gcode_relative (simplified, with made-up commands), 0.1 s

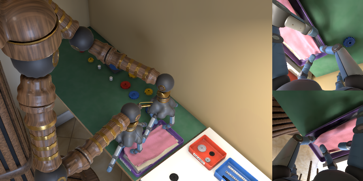R 397 -177 839, -1 5 -100, 54 -84 -5, 28, tips 0 -24 179, 146 0 157, 0 24 179, -146 0 158. L 598 -111 839, -2 -5 -100, -49 87 -3, 28, tips 0 24 179, 146 0 158, 0 -24 179, -142 0 161. Base. Camera 21 -1018 2297, 29 59 -75, 91 -41 3

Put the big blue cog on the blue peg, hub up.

T1 G91 G1 X-0.6 Y1.3 Z2.5
T2 G91 G1 X-0.1 Y1.7 Z2.8 A0.0 B0.0 C0.0 S28.9
